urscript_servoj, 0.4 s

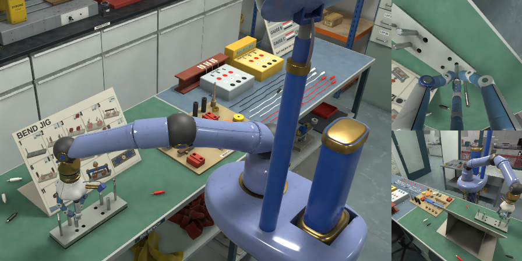R joints -72 63 -41 60 38 69 -65, 425 484 100, 1 -1 -100, -17 98 -1, 7, tips 0 -11 146, 11 6 146, -9 5 146. Torso joints 595. Base. Camera -541 1114 1218, 51 -64 -58, -75 -66 5
servoj([-1.2626, 1.1065, -0.7215, 1.0521, 0.6695, 1.2004, -1.1402])
rq_move(243)
set_thumb([0.000, -0.011, 0.146])
set_index([0.011, 0.006, 0.146])
set_middle([-0.009, 0.005, 0.146])
set_torso([0.595])
set_base([0.000, 0.000, 0.0000])

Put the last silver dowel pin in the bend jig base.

servoj([-1.2575, 1.1112, -0.7138, 1.0574, 0.6747, 1.1846, -1.1472])
rq_move(255)
set_thumb([0.000, -0.004, 0.143])
set_index([0.003, 0.000, 0.142])
set_middle([0.000, -0.001, 0.141])
